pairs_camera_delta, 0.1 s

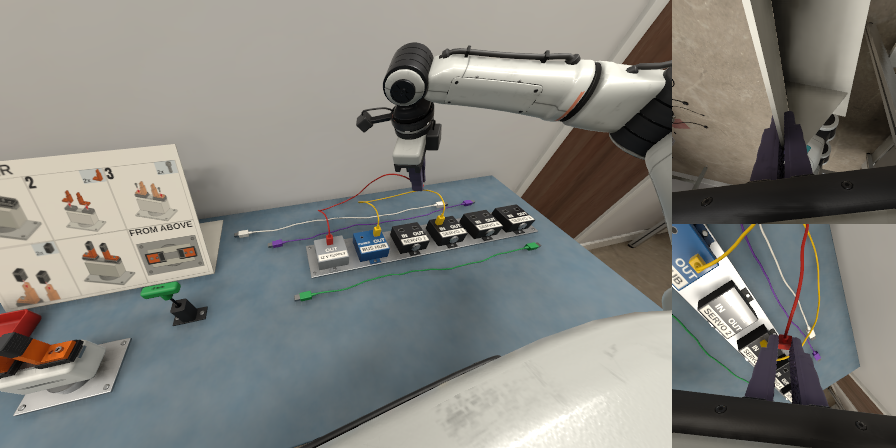R 199 -101 538, 36 44 82, 34 -88 33, 15. L -561 609 138, 53 61 58, -37 -45 81, 3. Base. Head -20 46. Camera 1332, 0 -70 -72

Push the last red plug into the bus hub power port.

R: position x=-20 y=+12 z=-11 rotation rx=+3.1 ry=-0.9 rz=+9.2 grip=-15 | L: position x=+0 y=-1 z=+0 rotation rx=+0.0 ry=+0.0 rz=+0.0 grip=-2 | head pan=+0.1 tilt=-0.1
